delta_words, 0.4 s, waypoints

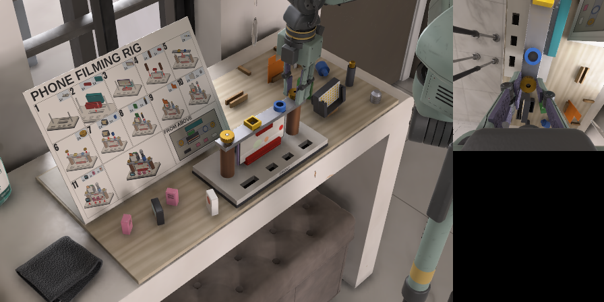R 154 884 1163, 0 100 0, -79 0 62, 27. Base. Camera 1039, 0 68 74, 100 0 0

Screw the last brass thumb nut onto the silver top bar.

R away 1 cw 3 close 8 B500500500
